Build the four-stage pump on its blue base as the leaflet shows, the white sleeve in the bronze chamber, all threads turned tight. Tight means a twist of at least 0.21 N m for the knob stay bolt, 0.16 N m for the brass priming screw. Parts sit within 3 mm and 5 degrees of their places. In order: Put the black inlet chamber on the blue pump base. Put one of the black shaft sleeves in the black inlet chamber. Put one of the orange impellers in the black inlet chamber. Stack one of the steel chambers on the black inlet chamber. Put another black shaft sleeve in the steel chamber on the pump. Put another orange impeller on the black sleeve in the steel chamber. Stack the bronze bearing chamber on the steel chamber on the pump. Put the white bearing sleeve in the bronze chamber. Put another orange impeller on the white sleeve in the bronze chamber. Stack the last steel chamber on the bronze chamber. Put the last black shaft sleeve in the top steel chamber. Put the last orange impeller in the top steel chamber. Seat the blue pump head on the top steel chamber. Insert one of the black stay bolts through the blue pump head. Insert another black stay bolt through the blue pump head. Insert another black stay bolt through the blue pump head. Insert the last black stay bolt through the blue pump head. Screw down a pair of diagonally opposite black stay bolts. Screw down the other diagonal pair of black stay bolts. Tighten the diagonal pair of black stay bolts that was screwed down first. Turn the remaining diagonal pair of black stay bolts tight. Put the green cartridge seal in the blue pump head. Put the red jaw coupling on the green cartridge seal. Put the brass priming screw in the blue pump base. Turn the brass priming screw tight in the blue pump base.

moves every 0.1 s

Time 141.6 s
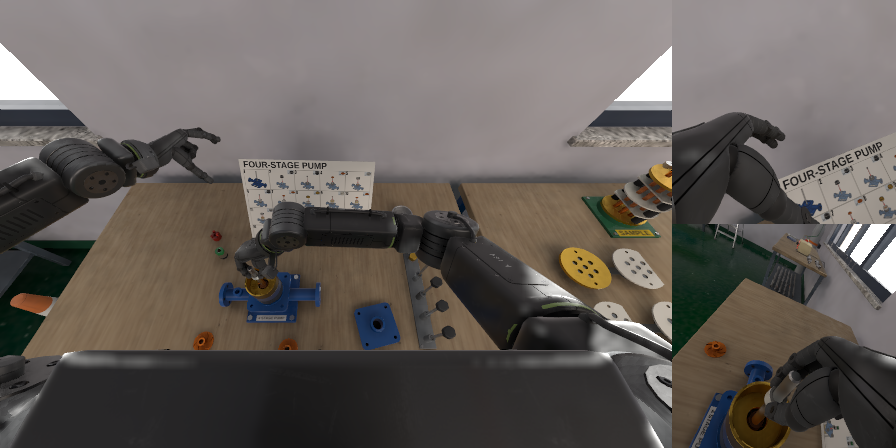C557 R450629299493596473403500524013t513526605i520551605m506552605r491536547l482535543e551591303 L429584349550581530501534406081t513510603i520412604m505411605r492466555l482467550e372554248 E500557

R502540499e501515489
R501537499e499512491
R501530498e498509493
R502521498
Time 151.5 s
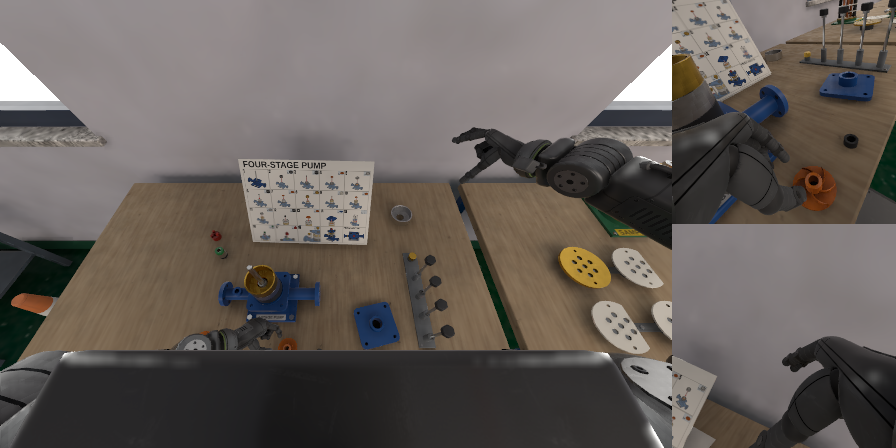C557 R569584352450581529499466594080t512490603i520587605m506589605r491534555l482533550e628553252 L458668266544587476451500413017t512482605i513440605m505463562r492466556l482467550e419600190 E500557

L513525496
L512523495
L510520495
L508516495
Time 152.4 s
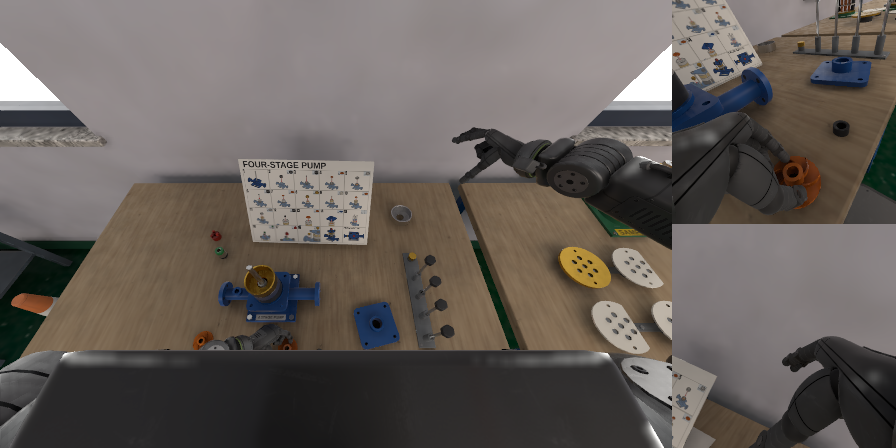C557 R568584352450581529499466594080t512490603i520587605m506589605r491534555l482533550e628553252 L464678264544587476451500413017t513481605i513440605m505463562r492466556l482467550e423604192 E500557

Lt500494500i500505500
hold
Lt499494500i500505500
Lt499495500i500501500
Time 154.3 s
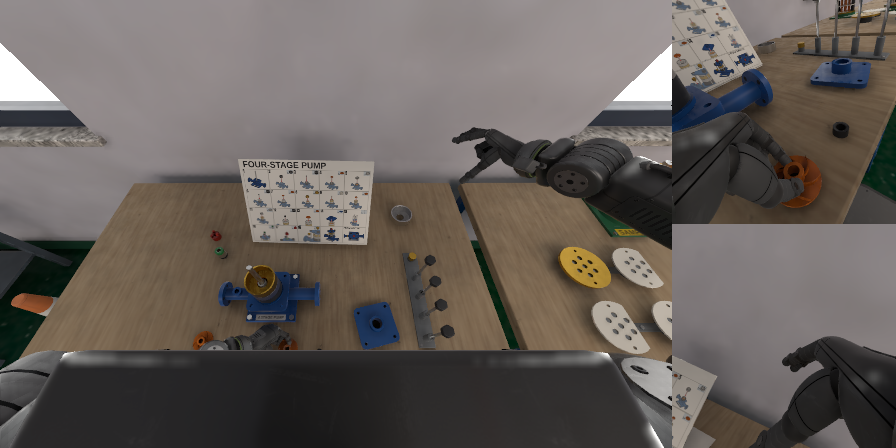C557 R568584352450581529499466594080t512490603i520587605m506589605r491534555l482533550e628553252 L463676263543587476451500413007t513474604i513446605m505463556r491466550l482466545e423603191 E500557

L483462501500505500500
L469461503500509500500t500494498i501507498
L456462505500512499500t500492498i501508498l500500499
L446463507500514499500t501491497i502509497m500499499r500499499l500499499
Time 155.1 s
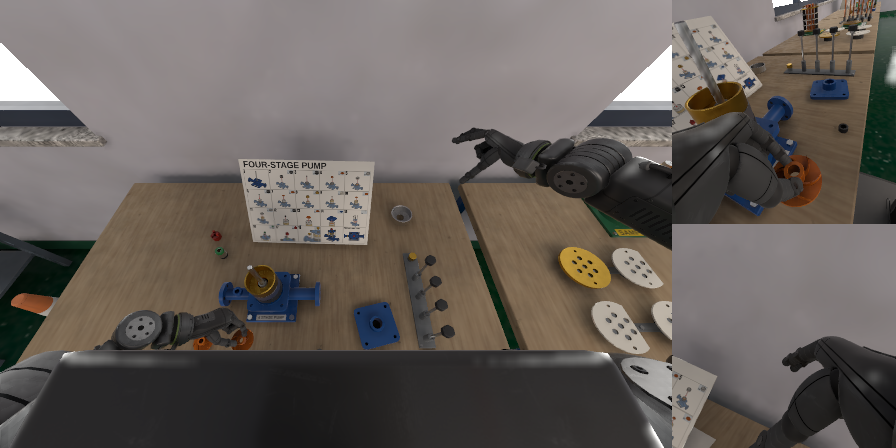C557 R569584352450581529499466594080t512490603i520587605m506589605r491534555l482533550e628553252 L437651267536587466431500428006t513473604i513446605m505462554r492464548l482465544e399591197 E500557

L467451534500513500500l500500499e446465548
L476449540499512499500e452468553
L483448545500510499500e456463558
L489448546500509499500e467471557
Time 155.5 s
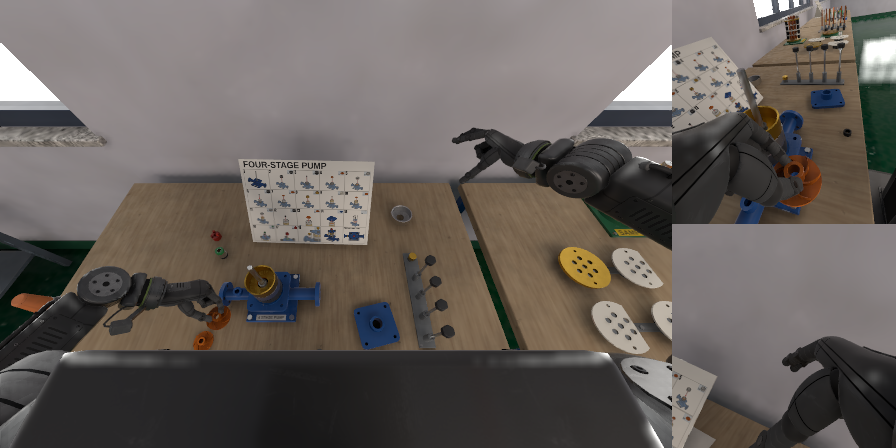C557 R569584351450581529499466594080t512490603i520587605m506589605r491534555l482533550e628553252 L427634279531587461421500438006t513473605i513446605m505462553r492464548l482465543e382580213 E500557

L492448547500509500500e474473557
L499452546500508500500
L510457543500507500500
L520465539500505500500
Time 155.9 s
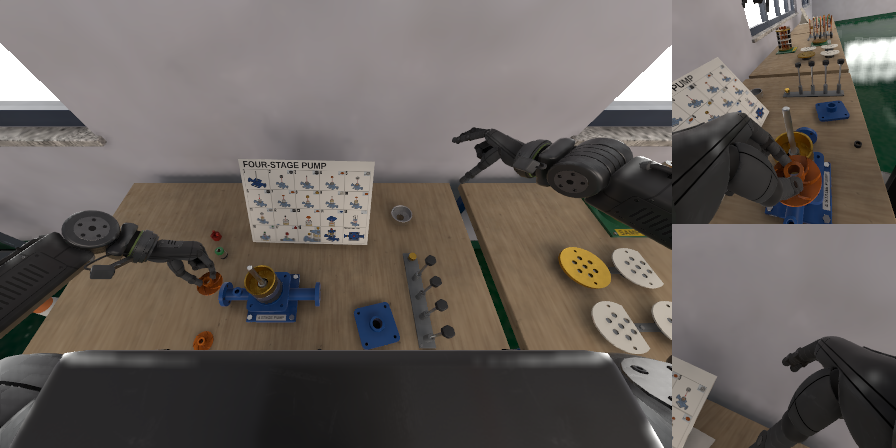C557 R569584351450581529499466594080t512490603i520587605m506589605r491534555l482533550e628553252 L426618295526587458415500447006t513473605i513446605m505462553r492464548l481465543e374571232 E500557

L532474534
L540482529e507514541
L542488523501500499500e511522535
L536492516e509515528
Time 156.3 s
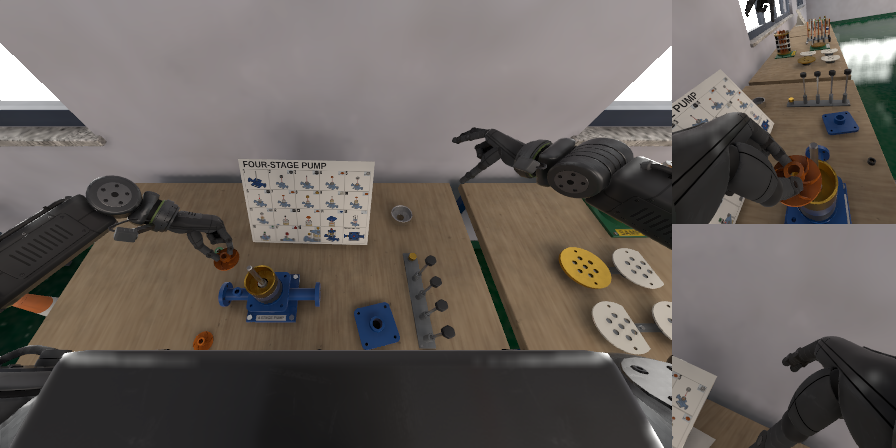C557 R569584351450581529499466594080t512490603i520587605m506589605r491534555l482533550e628552251 L437611305525587457414499449006t513473605i513446605m505462553r492464548l482465543e374571247 E500557

L523495509
hold
hold
Lt501493498i502508498r500499499
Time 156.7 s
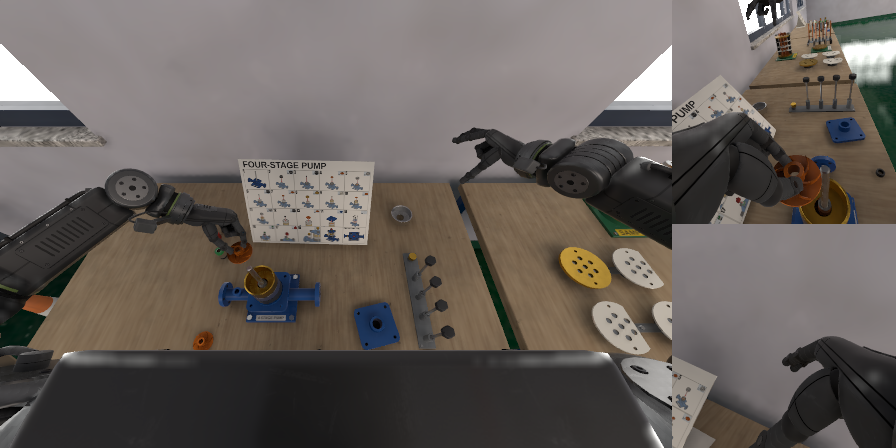C557 R569584351450581529499466594080t512490603i520587605m506589605r491534555l482533550e628552251 L443610308525587457414500449006t513473605i513446605m505462553r492464548l482465543e376574251 E500557

Lt501496499i501505499m500500501r499500500l501500501
Lm500500502r500500501
Lr500501502l501501502
Lt500495498m500500502
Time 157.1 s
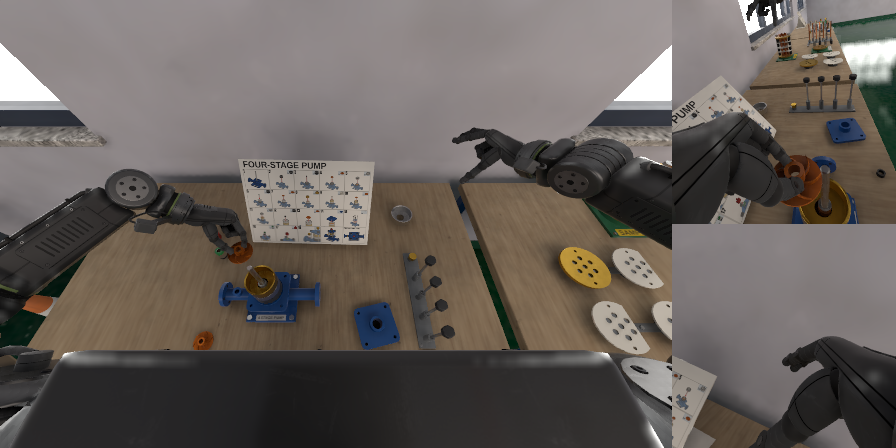C557 R569584351450581529499466594080t512490603i520587605m506589605r491534555l482533550e628552251 L443610308526587457414500449007t514474605i513446606m505463554r492464548l482465544e376574251 E500557

L500500498
hold
hold
hold
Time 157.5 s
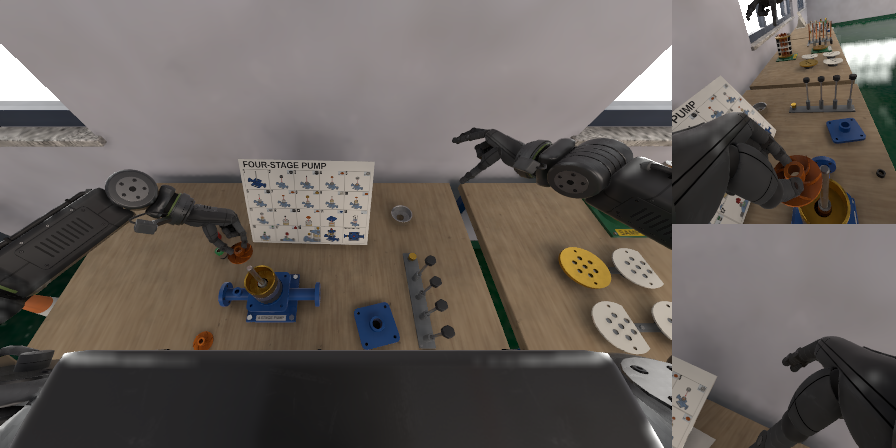C557 R569584351450581529499466594080t512490603i520587605m506589605r491534555l482533550e628552251 L443610308526587457414500449007t514474604i513446606m505463555r492465549l482466545e376574251 E500557

L501500497
L507501490
L512502482501500501500
L514503478
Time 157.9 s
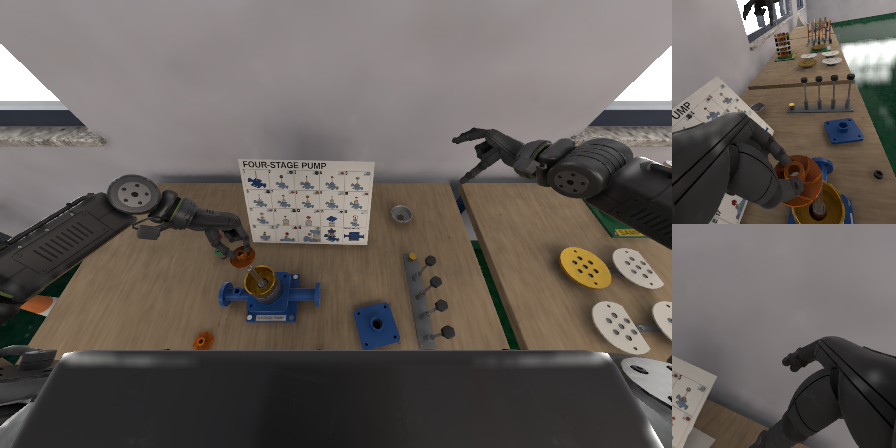C557 R569584351450581529499466594080t512490603i520587605m506589605r491534555l482533550e628552251 L446611305525587458414500449007t513474604i513446606m505463555r492465549l482466545e375573250 E500557

L513503479
L509505485
L504508492
L501509497500500500500
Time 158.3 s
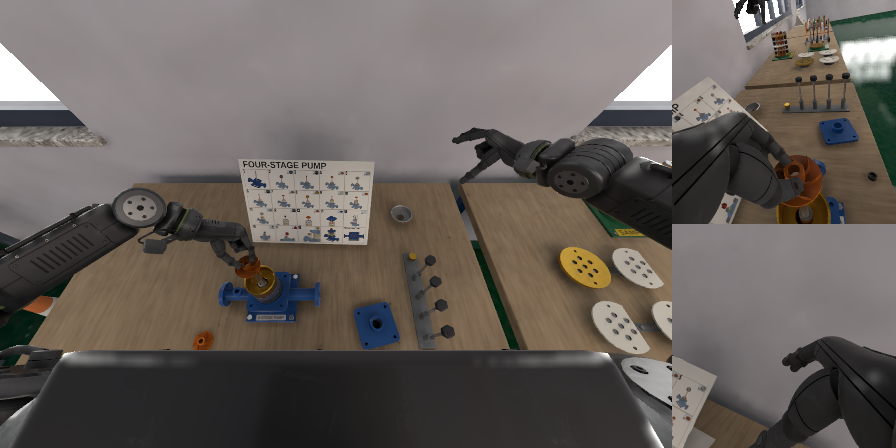C557 R569584351450581529499466594080t512490603i520587605m506589605r491534555l482533550e628552252 L448613300525587458414500449007t513474604i513446606m505463555r492465549l482466545e374571248 E500557

L500508499
L500505499
hold
hold
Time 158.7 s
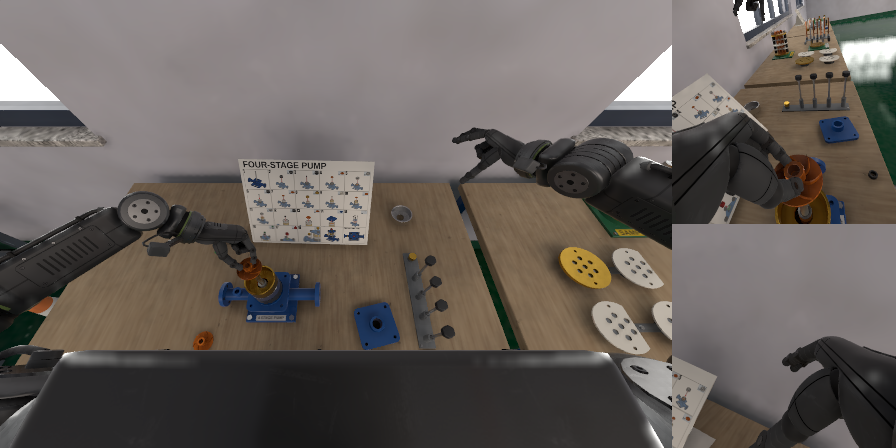C557 R569584351450581529499466594080t512490603i520587605m506589605r491534555l482533550e628552251 L448615300525587458414500449007t513474604i513446606m505463555r492465549l482466545e375572248 E500557

hold
L500511499
L500523499
L500535499
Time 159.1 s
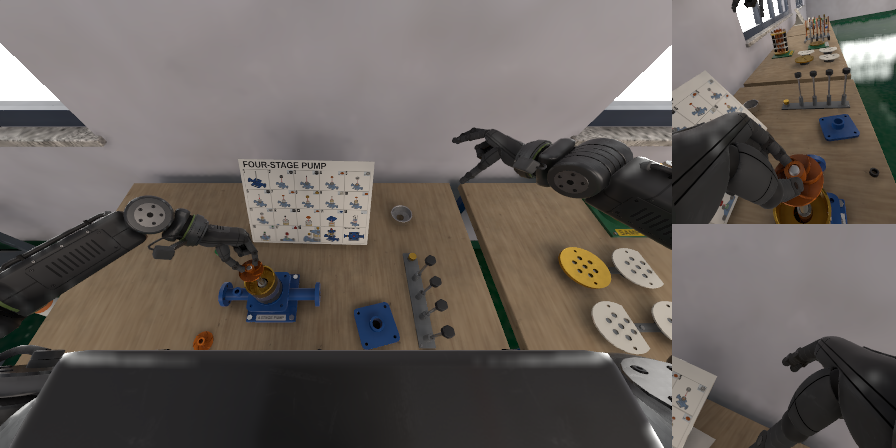C557 R569584351450581529499466594080t512490603i520587605m506589605r491534555l482533550e628552252 L449619300525587458414500449007t514473604i513446606m505463555r492465549l482466545e375573248 E500557

L499541499
L499542499i501507498
L500541498t501493499i501508498
L500533498t501492498i501509497m500500499r500500499l500499499
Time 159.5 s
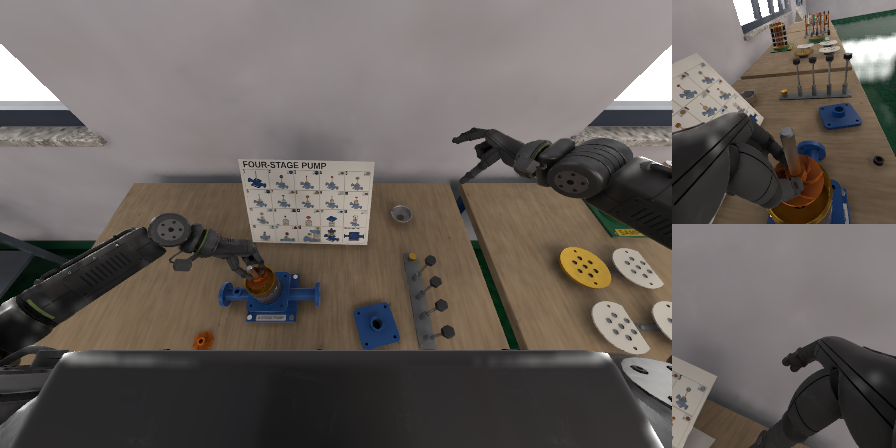C557 R569584351450581529499466594080t512490603i520587605m506589605r491534555l482533550e628552251 L448633300525587458414500449006t514473604i513447605m505463555r492465549l482466545e378581247 E500557

L500525498t501491498i501510497m500500498
L500517499t501490497i502511497r500499498
L500512499t501491497i502509497l500500499
L500507499t501495499i501505499
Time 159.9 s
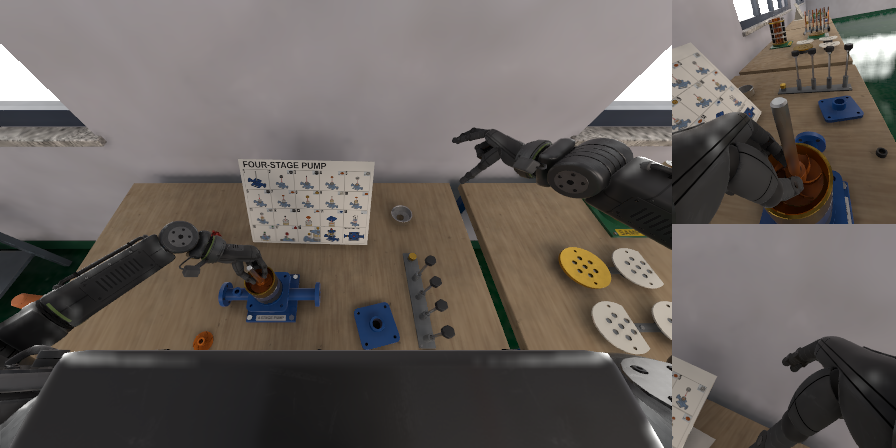C557 R569584351450581529499466594080t512490603i520587605m506589605r491534555l482533550e628552251 L448639300525587458414500449006t514473604i513447605m506463554r492464548l482465543e380584246 E500557

Lt500496499i500504499m500500501r500500501l500500501
hold
Lm500500502r500501502l500501502
hold
hold
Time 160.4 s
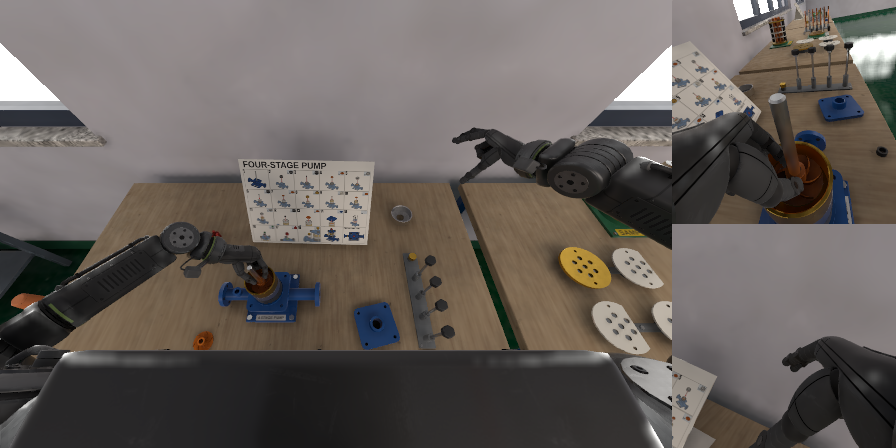C557 R569584351450581529499466594080t512490603i520587605m506589605r491534555l482533550e628552251 L448640300525587458414500449006t513473604i513446605m506463555r492465549l482466545e380585247 E500557

R499511503498500499500 Lt500498499i500502499
R499524508497501498500 L499499499t501500500i501500500m500500499r500499499l500499499
R498541515494501497500e494522521 L500498499t500501500i500499500
R498553519493501497500 L500496499t500502500i500499500
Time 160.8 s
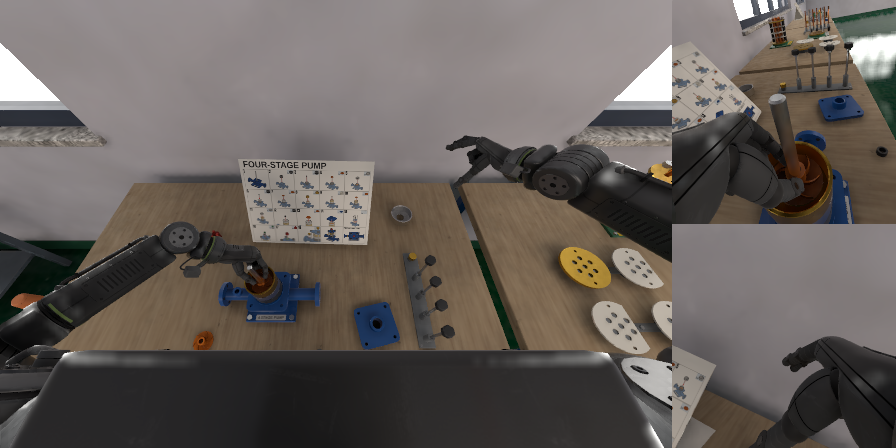C557 R568593355451584526499470595080t512490603i520587605m506589605r491534555l482533550e627556255 L448639300525587458414500449008t514474604i513445605m506463555r492464549l481465544e380585247 E500557

R498560522492501496500 L500487499t500503500i500498500
R498564523492501495500 L499478500t500503500i500497500
R498565523492501495500 L497468504t500503500i500498500m500500502r500500501l500500501
R498566523492501495500 L494463509t500503500i500498500m500501505r500500503
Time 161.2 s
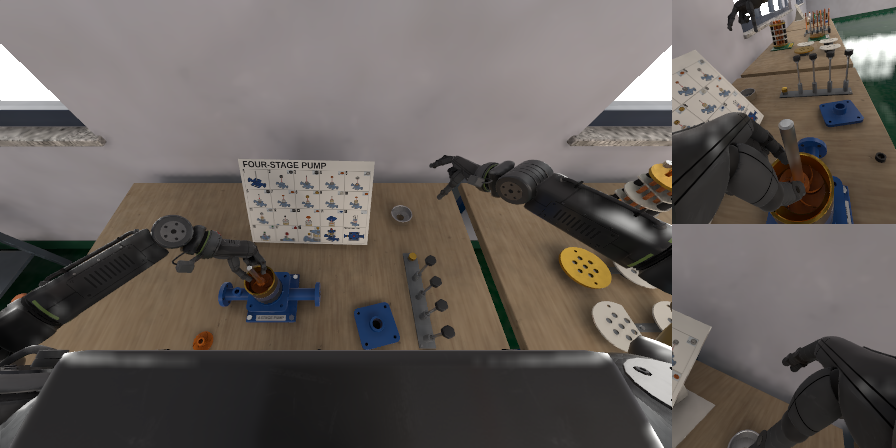C557 R568614362456588518498479598080t512490603i520587605m506589605r491534555l482533550e622567264 L448632301525588458414500449013t513478604i513442605m506463555r492464549l481465544e379582247 E500557

R498567523491501495500 L490458518501496499500t500504500i500497500m500500505r500502505l501502503
R498567524491501495500 L486456524502492498500i500498500m500500505r500501503l500501502
R498567524491501495500 L485459529504486497500t499502500m500500504
R498566523492501495500 L485464530505482496500r500500502l500500501
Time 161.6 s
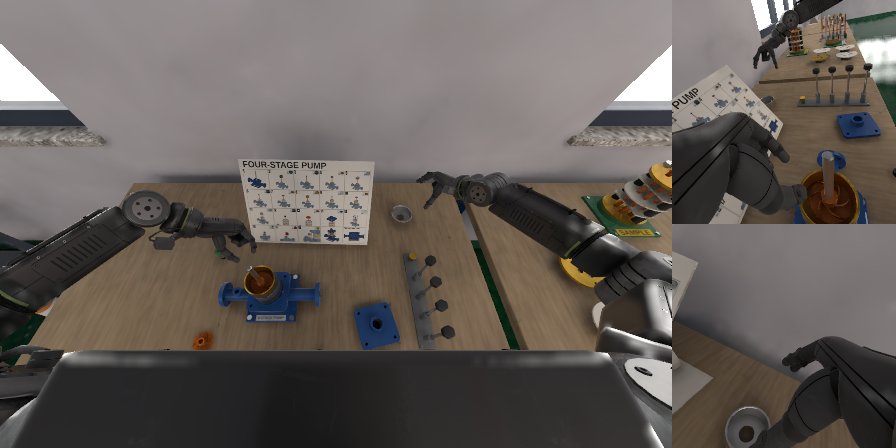C557 R567637370460591508498490599080t512490603i519587605m506589605r491534555l482533550e613578275 L444618309530588464420503440017t513481604i513440605m506463561r492465553l481466547e376576248 E500557

R499563523492501495500 L485469530506480496500
R499560521493501495500 L486472529507479496500l501500501
R499550518494501496500 L486473529507478496500l500500501
R499540514496501496500 L487473529507478495500r500501501l500500501
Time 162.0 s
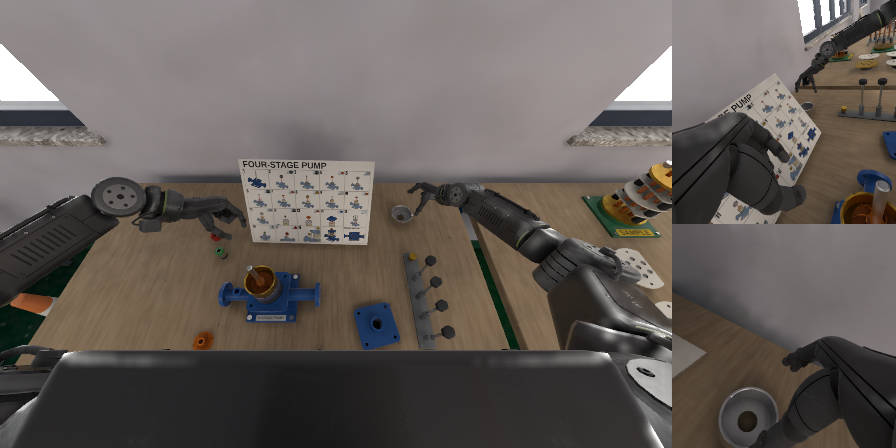C557 R567656377464593501498498600080t512490603i520587605m506589605r491534555l482533550e600587285 L439609320541589479437511423017t513481604i513440605m506464562r492465555l482467548e374569246 E500557

R500524508 L487472529507478495500l500500501e494477496
R501511503499501498500 L487472529507478495500l501501502
R501503500 L488472529507478496500
L488473529507478496500l500500501
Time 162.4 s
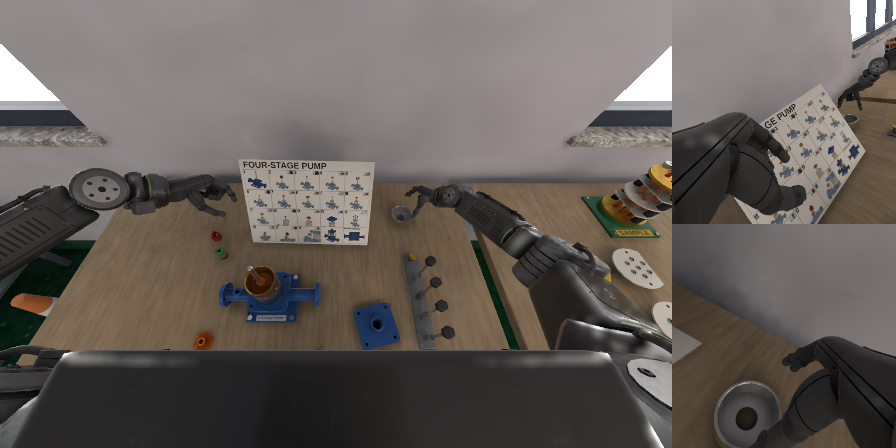C557 R567661378466594499498500600080t512490603i520587605m506589605r491534555l482533550e594590288 L435600331549587497459520411017t513481604i513440605m506464562r492466556l482467550e372561245 E500557

L488473529507477496500
L488473529508477496500
L488473528508478496500
L489473527507479496500
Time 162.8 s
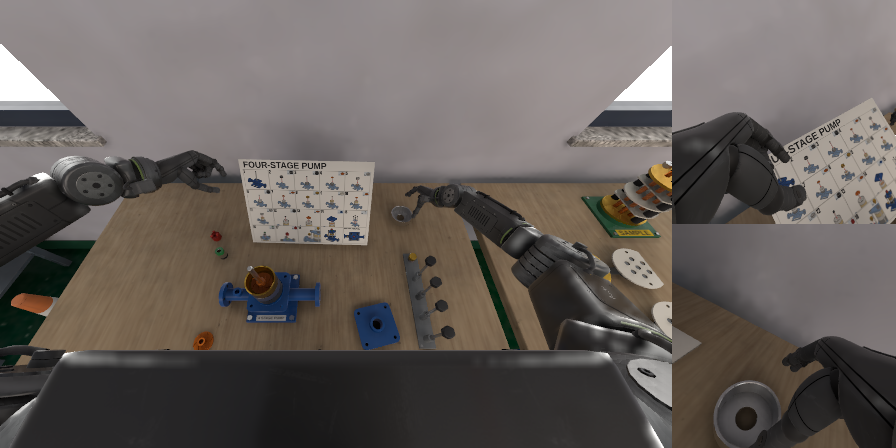C557 R567661378466594499498500600080t512490603i520587605m506589605r491534555l482533550e594590288 L431591342551585517483529406017t513481604i513440605m506464562r492466556l482467550e371557245 E500557

L490476524506481496500
L492480520505484497500
L494488513504489498500
hold
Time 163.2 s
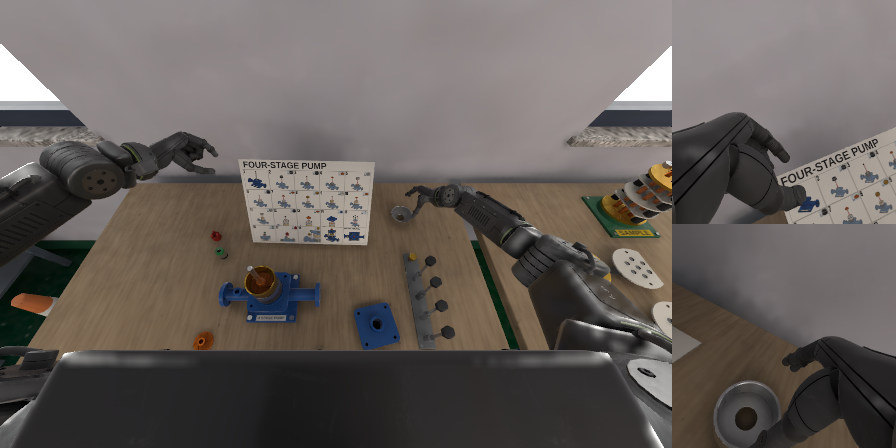C557 R567661378466594499498500600080t512490603i520587605m506589605r491534555l482533550e594590288 L428585349550582529500534406017t513481604i513440605m506464562r492466556l482467550e372560247 E500557

L499498501
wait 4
R500499499 L501499498
hold
R500498499
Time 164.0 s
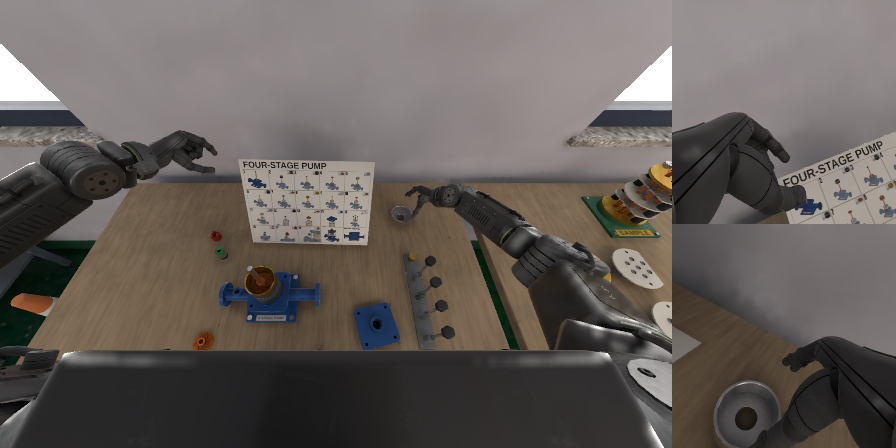C557 R567661378466594499498500600080t512490603i520587605m506589605r491534555l482533550e594590288 L428585349550581530501534406017t513481604i513440605m506464562r492466556l482467550e372561247 E500557

hold
L501500498
hold
hold
R497508497
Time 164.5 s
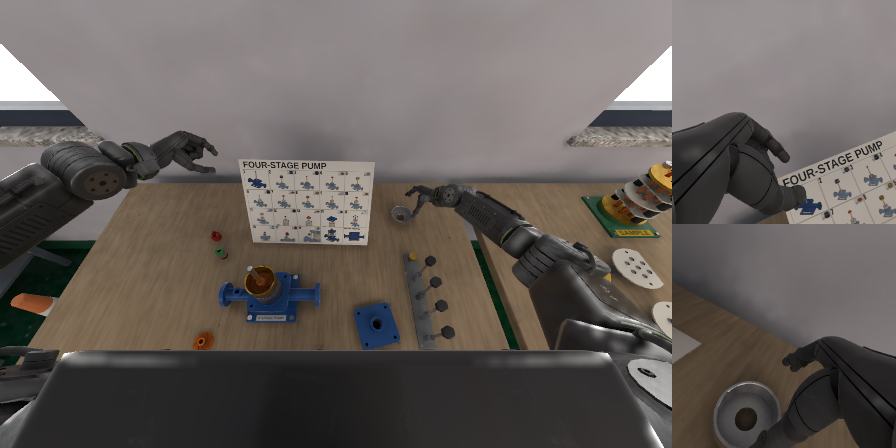C557 R567661379466594499498500600080t512490603i520587605m506589605r491534555l482533550e594590288 L428585349550581530501534406017t513481604i513440605m506464562r492466556l482467550e372561247 E500557

R494516496
R492524496
R491527496
R491525497
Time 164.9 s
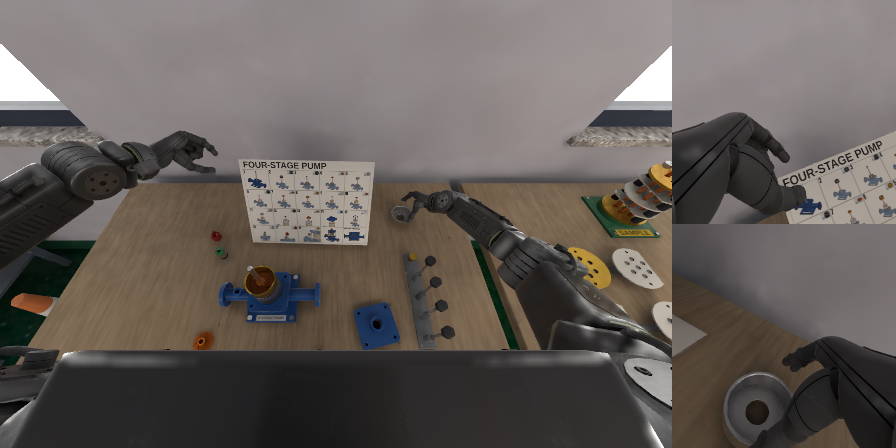C557 R564669378466594499498500600080t512490603i520587605m506589605r491534555l482533550e589593289 L428585349550581530501534406017t513481604i513440605m506464562r492466556l482467550e372561247 E500557

R492522498
R494517498
R495513498
hold
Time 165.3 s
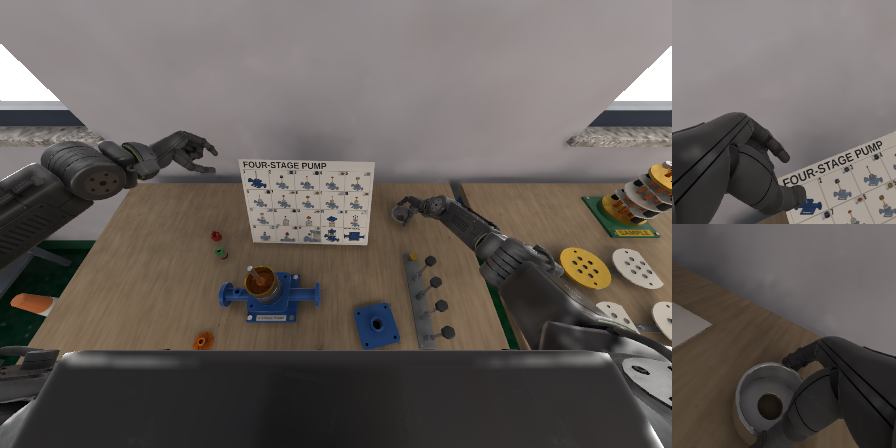C557 R562675377466594499498500600080t512490603i520587605m506589605r491534555l482533550e583596290 L428585349550581530501534406017t513481604i513440605m506464562r492466556l482467550e372561247 E500557

R499503499
hold
Rt500507501i500498500m500497500
Rt500509501i500495500m500495500
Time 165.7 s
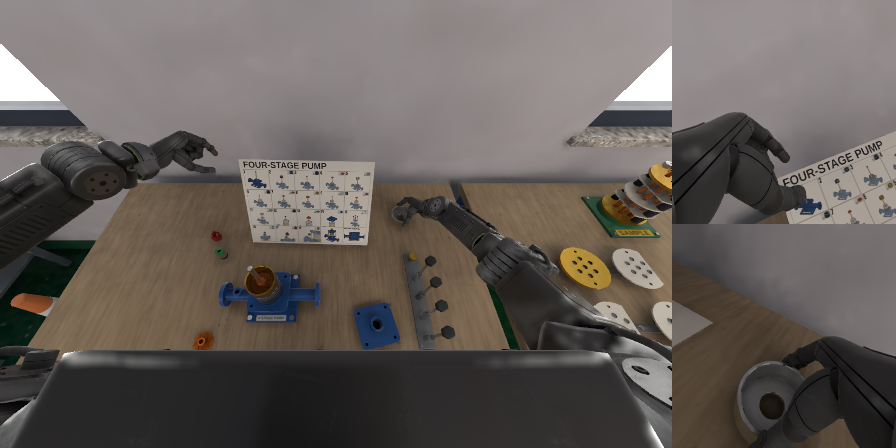C557 R562675378466594499498500600080t513492604i520586605m506588605r491534555l482533550e582597291 L428585349550581530501534406017t513481604i513440605m506464562r492466556l482467550e372561247 E500557

Ri501500500
Rt500501501m500495500
Rm500495500
Rm500495500
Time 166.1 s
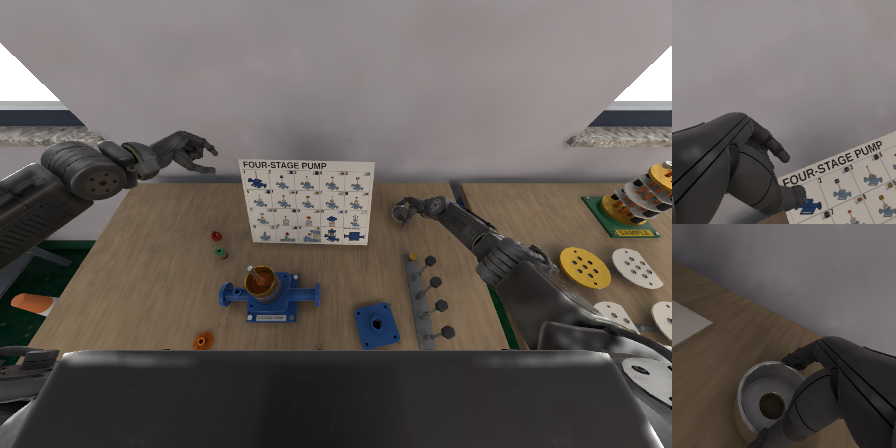C557 R562675378466594500498500600080t512492604i521586605m506583605r491534555l482533550e582597291 L428585349550581530501534406017t513481604i513440605m506464562r492466556l482467550e372561247 E500557

Rt500509501i499499500m500498500l501500499
Rt501521502i499493501m500494500r500500498l501500498
Rt501531501i499488503m500489500
Rt501532501i499487503m500486500r500500497l501500498
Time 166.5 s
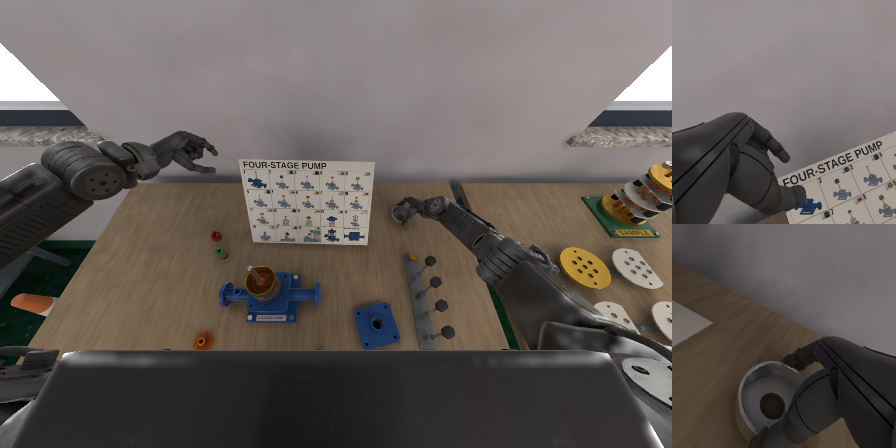C557 R562675378466594500498500600075t513496605i521585606m506583605r491534554l482533549e582597291 L428585349550581530501534406017t513481604i513440605m506464562r492466556l482467550e372561247 E500557

Rt501530500i499486503m500485500l501500498
Rr500500498
Rt501530500r500500498l500500498
Rr500500498l500500498
hold
Rr500500498l500500498
hold
R500493499
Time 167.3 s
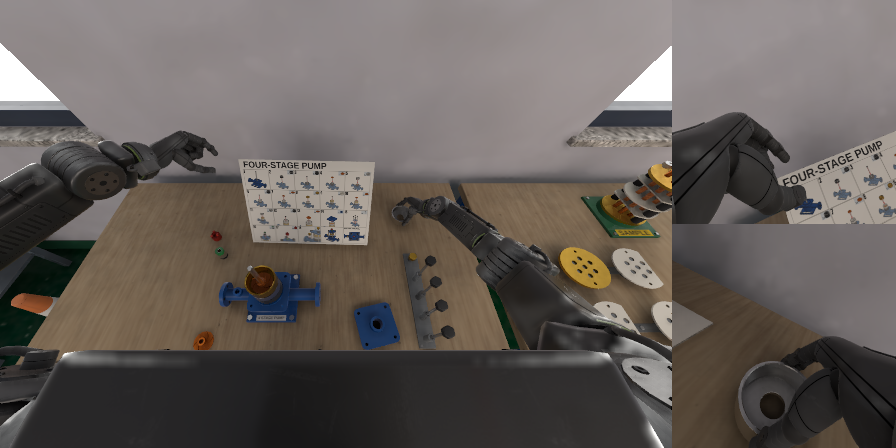C557 R562675378466594500498500600074t513496605i521585606m506582606r492533550l482533545e582597291 L428585349550581530501534406017t513481604i513440605m506464562r492466556l482467550e372561247 E500557

R500481499r500501498l500501499e520489498
R497468496500499500500
R492458489500498501500
R484453479500496501500
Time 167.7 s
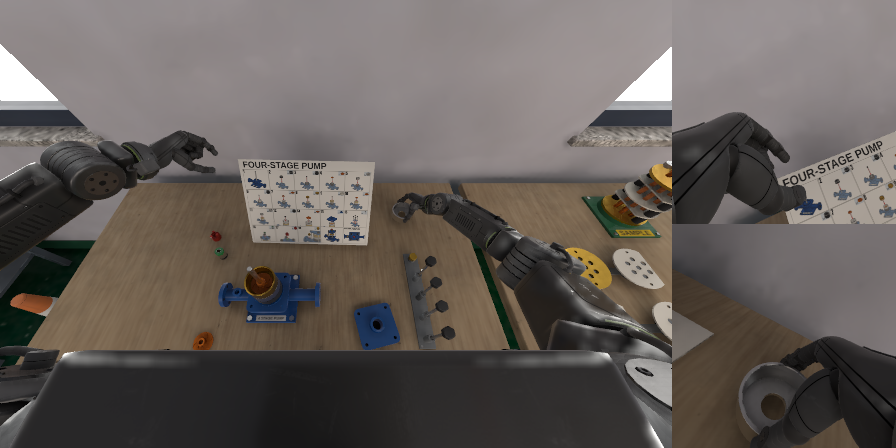C557 R561668377466594499498500600074t512497605i521584606m505583606r492534548l482534544e591592288 L428585349550581530501534406017t513481604i513440605m506464562r492466556l482467550e372561246 E500557

R476451469500493501500
R471451463500492501500
R468451460500491501500
R467451460499490501500
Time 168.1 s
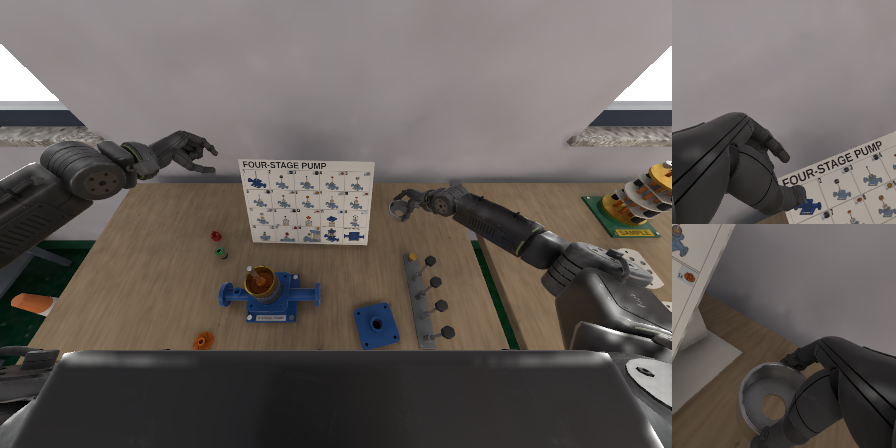C557 R553652366466594497490499600074t512497605i521584606m505583606r492534548l482534544e604586282 L428585349550581530501534406017t513481604i513440605m506464562r492466556l482467550e372561247 E500557

R466452460499490501500
R464454460499489500500
R461456461500489501500
R457459462500488501500e506489501
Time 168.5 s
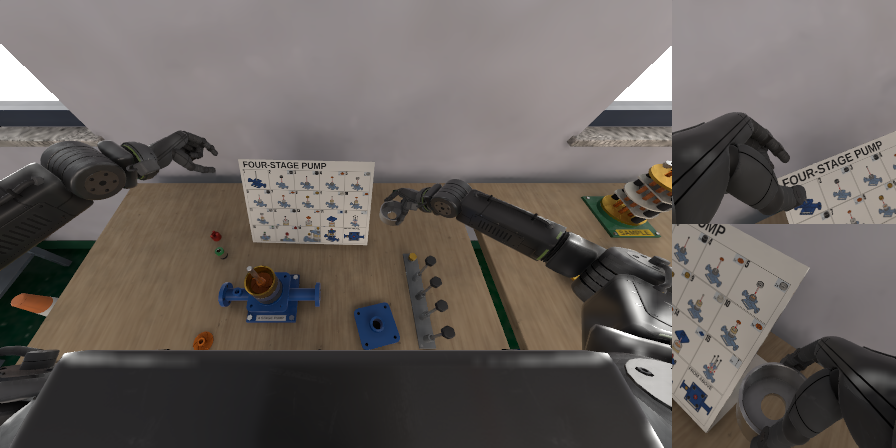C557 R541637353467594493479500598074t512497605i521584606m505583606r492534548l482534544e610581278 L428585349550581530501534406017t513481604i513440605m506464562r492466556l482467550e372561247 E500557

R454462464500487501500t503529500i497487502m500484499r500501499l500501499
R450467465499485500500
R446471467499484500500
R443475468499483500500
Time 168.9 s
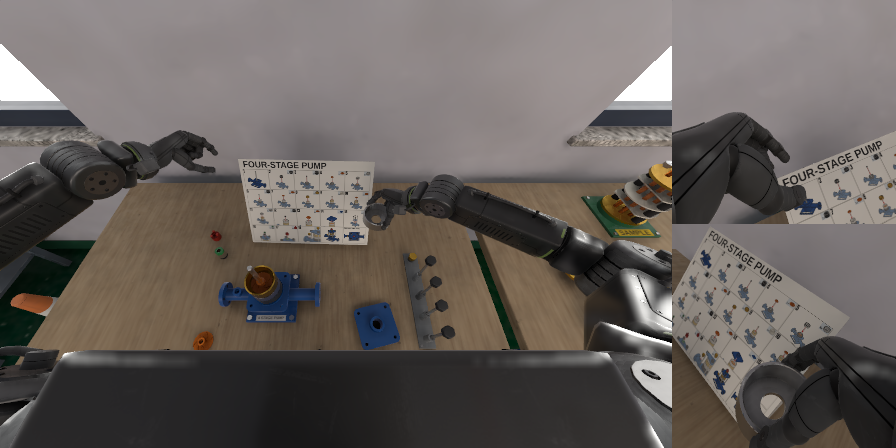C557 R526626342469594488464500593073t513497605i520584606m504583606r492535547l482535543e609580280 L428585349550581530501534406017t513481604i513440605m506464562r492466556l482467550e372561247 E500557

R441478470500483501500
R440481471500483501500 L500499498
R439482472500483501500
R439483472500483500500e463506530
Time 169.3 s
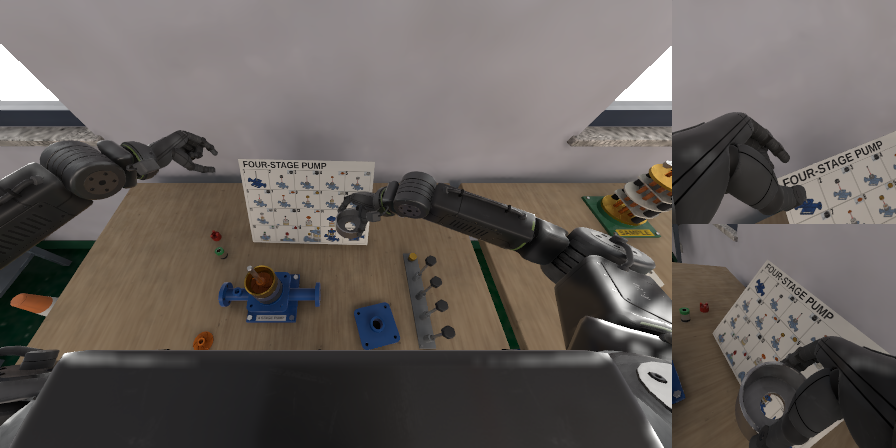C557 R506620332471594482447500585073t513497605i520584606m504583606r492535547l482535543e600583288 L428585349550581530501534406017t513481604i513440605m506464562r492466556l482467550e372561247 E500557

R439483473500483500500e459503531
R440483472500483500500e456502530
R440483472500483501500e453502528
R440483472500483501500t500529500m502484499r499501500e450500526
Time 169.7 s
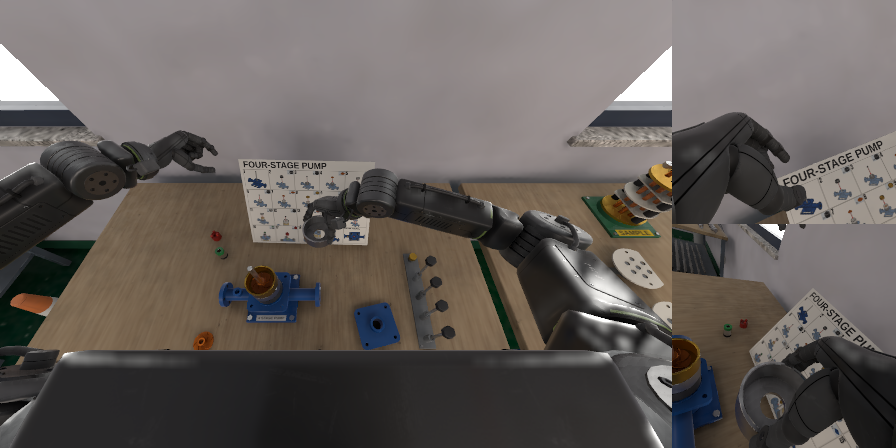C557 R486615322476594476431501573073t513497605i520584606m504583606r492535547l482535543e586584298 L428585349550581530501534406017t513481604i513440605m506464562r492466556l482467550e372561247 E500557

R440483472500483501500e447498524
R442483473500484501500e446495522
R444484474500484501500e446495518
R451485477500486501500
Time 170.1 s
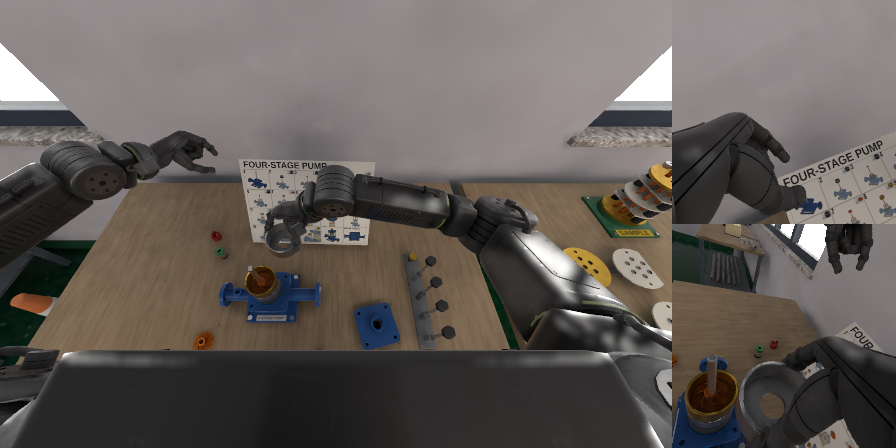C557 R466610313480594472419500558073t512497605i520584606m505583606r491536547l482535543e568583305 L429585349550581530501534406017t513481604i513440605m506464562r492466556l482467550e372561247 E500557

R461487481500489500500
R474491486501492500500
R486494492
hold
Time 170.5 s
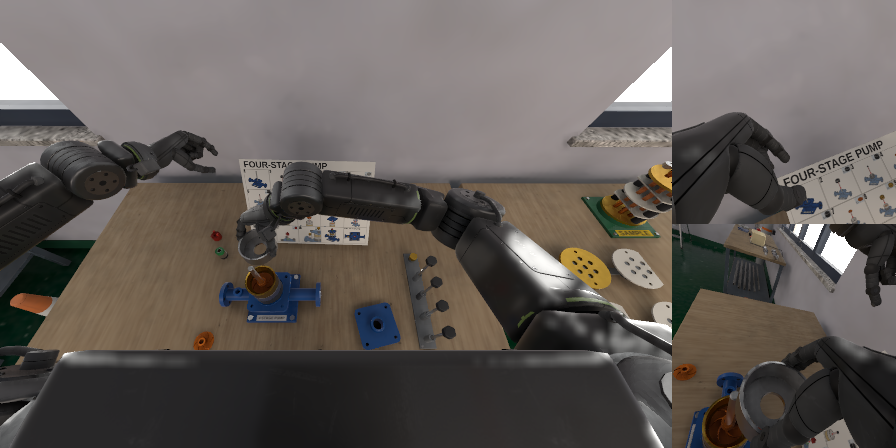C557 R455608308484594470413501549073t512497605i520584606m505583606r491536547l482535543e557582308 L429585349550581530501534406017t513481604i513440605m506464562r492466556l482467550e373561247 E500557

R500497498500500501500
hold
hold
hold
hold
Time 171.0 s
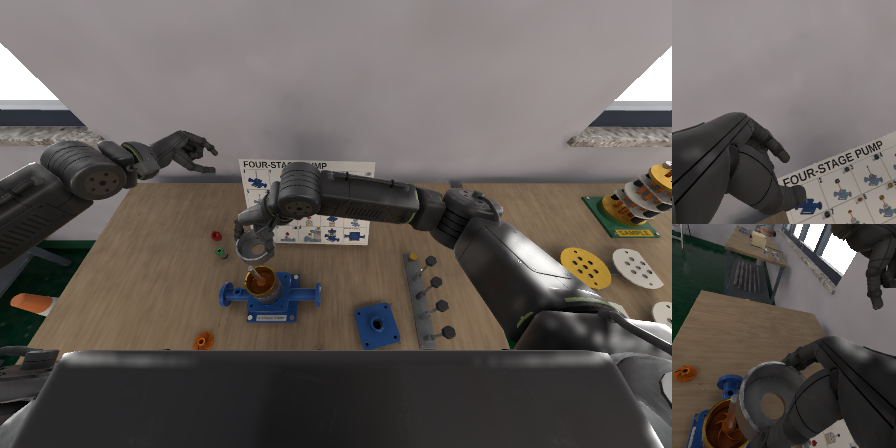C557 R455607308483594470413500549073t512497605i520584606m505583606r491536547l482535543e557582308 L429585349550581530501534406017t513481604i513440605m506464562r492466556l482467550e373561247 E500557

R502499499
hold
hold
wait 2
R497499489
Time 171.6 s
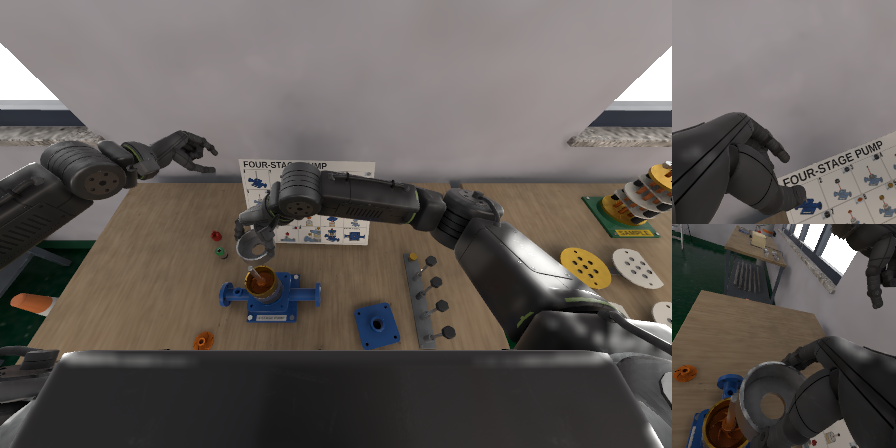C557 R455608308483594470413500549073t512497605i520584606m505583606r491536547l482535543e557582308 L429585349550581530501534406017t513481604i513440605m506464562r492466556l482467550e373561247 E500557

R493500480501500501500
R489501472
R489502472t503528500
R492507478
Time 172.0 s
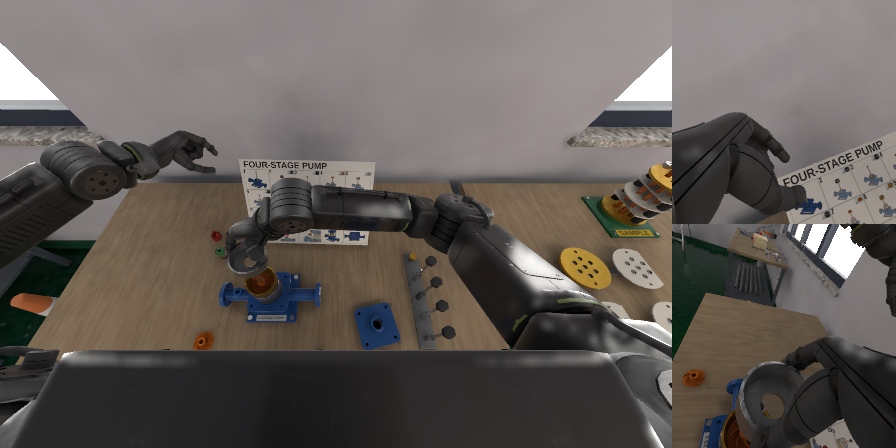C557 R451608300483594471413499549073t512497605i520584606m505583606r491536547l482535543e554584307 L429585349550581530501534406017t513481604i513440605m506464562r492466556l482467550e373561247 E500557

R496513487
R500522494
R501530498
R502538499
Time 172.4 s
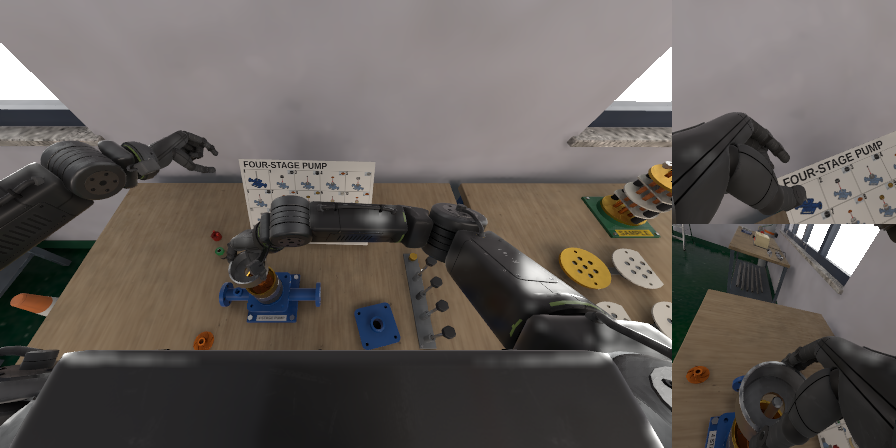C557 R450617298483594471413499549073t513497605i520584606m505583606r491536547l482535543e553588305 L429585349550581530501534406017t513481604i513440605m506464562r492466556l482467550e373561247 E500557

R502542499
R502539498e503515490
R501532499e502511492
R501523499t500528500e501507495
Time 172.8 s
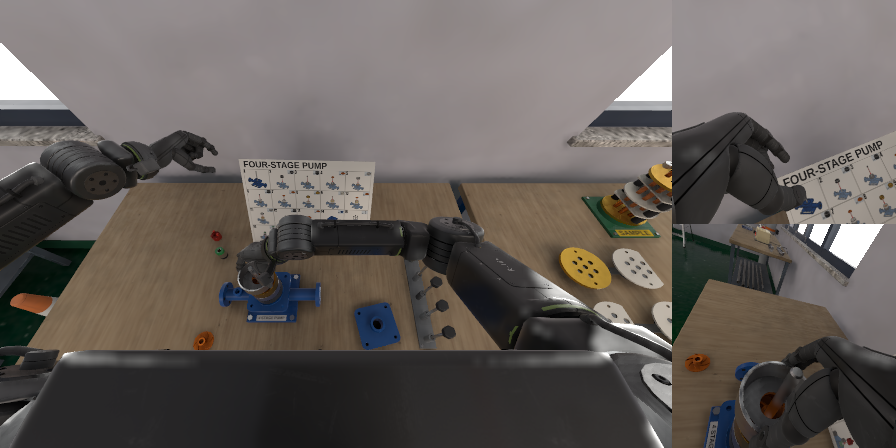C557 R451629298483594471413499549073t513497605i520584606m505583606r491536547l482535543e554593301 L429585349550581530501534406017t513481604i513440605m506464562r492466556l482467550e373561247 E500557

R501515499
R502511499
R501508499
hold
